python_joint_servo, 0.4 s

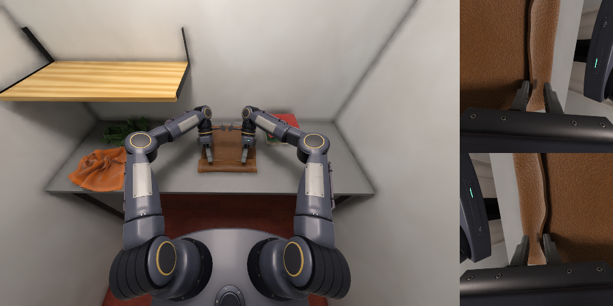R joints 11 78 55 54 -45 107 -47, 499 -69 839, -61 14 -78, 79 -1 -62, 24. L joints 13 76 51 54 -43 107 -52, 502 98 838, -61 -14 -78, -79 1 62, 24. Torso joints 461. Base. Head 0 52. Camera 50 0 1468, 61 0 -79, 0 -100 0
right.servo_j([0.195, 1.360, 0.954, 0.935, -0.779, 1.866, -0.827])
right.gripper.move(0.024)
left.servo_j([0.227, 1.320, 0.895, 0.940, -0.751, 1.870, -0.909])
left.gripper.move(0.024)
torso.move(0.461)
base.move(0.000, 0.000, 0.000)
head.move(0.000, 0.908)

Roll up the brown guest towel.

right.servo_j([0.208, 1.271, 0.963, 1.033, -0.836, 1.739, -0.822])
right.gripper.move(0.031)
left.servo_j([0.236, 1.236, 0.907, 1.027, -0.801, 1.747, -0.907])
left.gripper.move(0.030)
head.move(0.002, 0.906)
